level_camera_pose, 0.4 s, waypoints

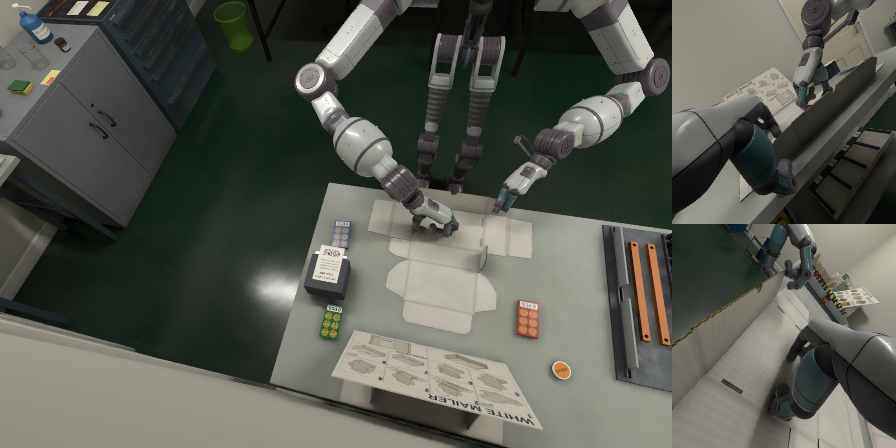R 193 1090 522, -3 97 -24, 97 -3 -23, 26, tips 24 26 133, 25 91 135, 9 54 93. L 408 1065 586, -33 87 -38, 57 50 65, 26, tips 24 -26 134, 25 -90 135, 8 -54 93. Base. Camera 1094, -10 88 47, 99 12 0
R548773380497597476597497477026t500500500i500500500m500500500 L602766397467587462557550565026t500500500i500500500m500500500 B500500500

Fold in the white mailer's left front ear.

R548776381495597477597500477030t501500501i499507504 L602767395467587463557550565026i500500501m500500499
